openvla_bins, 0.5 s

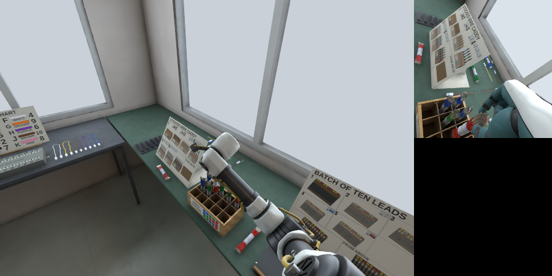R 37 131 767, -6 83 55, 3 -55 84, 10, tips 15 29 124, 15 63 126, 7 45 62, -10 43 56, -21 40 53. Base. Head -40 32. Camera 1573, 0 -85 -53

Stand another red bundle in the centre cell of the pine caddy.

128 158 146 128 128 128 0 128 128 128 128 128 128 128 128 128 128 128 128 128 128 128 128 128 128 128 128
